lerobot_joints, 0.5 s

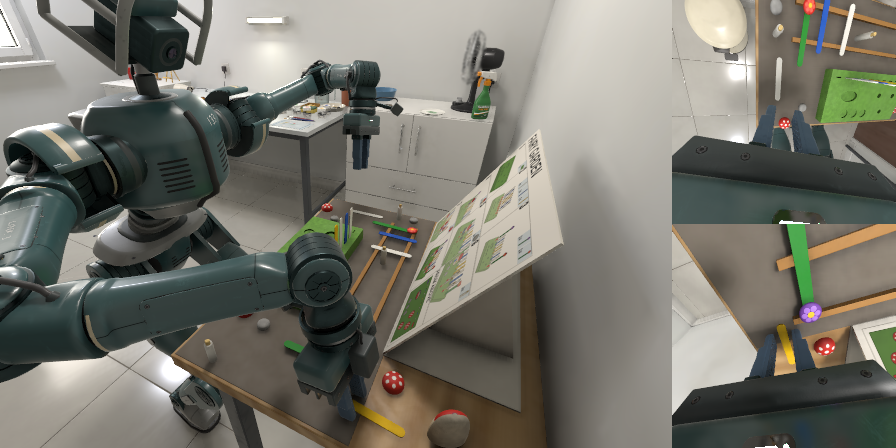R joints 87 39 -82 79 -103 85 43, 595 -237 16, 23 -1 -97, 5 100 0, 23. L joints 130 69 -112 116 -65 83 -141, 398 261 131, 11 -25 -96, -13 -96 24, 24. Torso joints 234. Base. Camera 671 -448 432, -37 76 -54, 90 44 0
{"right_j1.pos": 86.5, "right_j2.pos": 38.9, "right_j3.pos": -82.3, "right_j4.pos": 78.7, "right_j5.pos": -102.8, "right_j6.pos": 85.2, "right_j7.pos": 42.6, "right_grip.pos": 21, "left_j1.pos": 129.7, "left_j2.pos": 68.7, "left_j3.pos": -112.3, "left_j4.pos": 115.8, "left_j5.pos": -65.3, "left_j6.pos": 82.9, "left_j7.pos": -141.2, "left_grip.pos": 22, "t1.pos": 234.4, "forward.pos": 0.0, "left.pos": 0.0, "turn_left.pos": 0.0}

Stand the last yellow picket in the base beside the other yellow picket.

{"right_j1.pos": 86.1, "right_j2.pos": 38.9, "right_j3.pos": -82.4, "right_j4.pos": 78.5, "right_j5.pos": -102.9, "right_j6.pos": 84.7, "right_j7.pos": 42.4, "right_grip.pos": 0, "left_j1.pos": 129.7, "left_j2.pos": 68.7, "left_j3.pos": -112.3, "left_j4.pos": 115.7, "left_j5.pos": -65.3, "left_j6.pos": 82.9, "left_j7.pos": -141.3, "left_grip.pos": 22, "t1.pos": 234.3, "forward.pos": 0.0, "left.pos": 0.0, "turn_left.pos": 0.0}
